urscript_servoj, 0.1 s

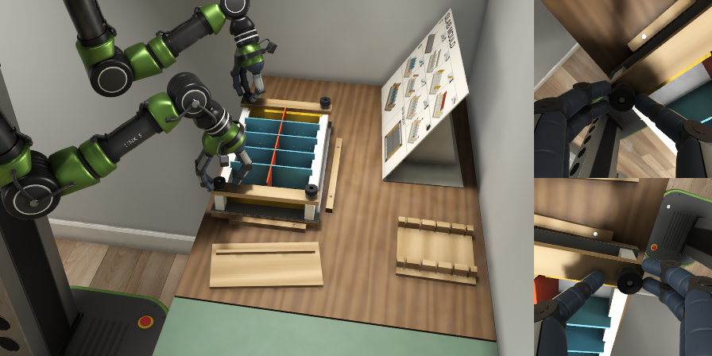R joints -37 5 108 -10 -79 -164, 456 39 959, -7 -2 -100, -94 -33 7, 40, tips 0 -29 146, 12 28 147, -12 28 147. L joints 33 3 112 36 -103 115, 441 393 961, -6 5 -100, 71 -69 -8, 24, tips 0 20 144, 12 -21 146, -12 -21 146. Torso joints 711. Base. Camera 737 -955 1833, -14 75 -64, 98 18 0
servoj([-0.6392, 0.0948, 1.8925, -0.1764, -1.3811, -2.8571]) # right
rq_move(175) # right
set_thumb([0.000, -0.029, 0.146]) # right
set_index([0.012, 0.028, 0.147]) # right
set_middle([-0.012, 0.028, 0.147]) # right
servoj([0.5750, 0.0501, 1.9555, 0.6198, -1.7994, 2.0051]) # left
rq_move(206) # left
set_thumb([0.000, 0.020, 0.144]) # left
set_index([0.012, -0.021, 0.146]) # left
set_middle([-0.012, -0.021, 0.146]) # left
set_torso([0.711])
set_base([0.000, 0.000, 0.0000])

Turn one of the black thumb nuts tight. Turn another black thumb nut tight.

rq_move(174) # right
servoj([0.5254, -0.0247, 2.0414, 0.3594, -1.4966, 2.5586]) # left
rq_move(200) # left
set_thumb([0.000, 0.022, 0.145]) # left
set_index([0.012, -0.023, 0.146]) # left
set_middle([-0.012, -0.022, 0.146]) # left
